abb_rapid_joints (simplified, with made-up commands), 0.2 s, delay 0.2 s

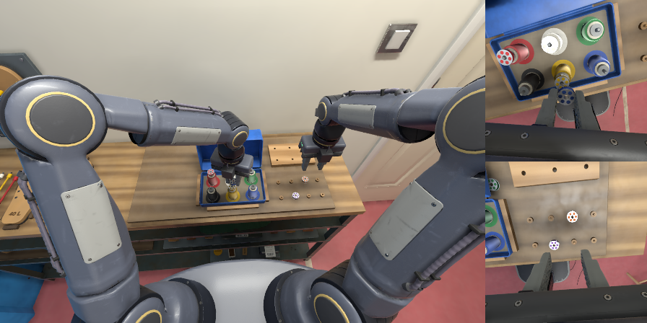R joints -21 20 -27 108 -14 53 5, 420 -252 164, 0 0 -100, 0 -100 0, 40. L joints -23 40 13 102 -31 55 35, 404 -1 133, 0 0 -100, -36 -93 0, 22. Torso joints 551. Base. Head -4 53. Camera 46 -6 716, 59 -4 -80, -7 -100 0
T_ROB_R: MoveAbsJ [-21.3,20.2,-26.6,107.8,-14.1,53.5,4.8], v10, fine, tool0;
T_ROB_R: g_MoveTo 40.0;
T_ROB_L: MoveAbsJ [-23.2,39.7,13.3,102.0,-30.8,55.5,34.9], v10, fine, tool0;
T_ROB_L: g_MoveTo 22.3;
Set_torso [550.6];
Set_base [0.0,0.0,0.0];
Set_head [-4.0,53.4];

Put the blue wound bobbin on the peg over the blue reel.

T_ROB_R: MoveAbsJ [-21.2,20.3,-26.6,107.8,-14.0,53.3,4.7], v10, fine, tool0;
T_ROB_L: MoveAbsJ [-30.8,44.5,10.7,95.1,-27.5,57.2,52.8], v200, fine, tool0;
T_ROB_L: g_MoveTo 0.0;
Set_torso [551.5];
Set_base [-0.2,-0.2,0.0];
Set_head [-3.9,53.3];
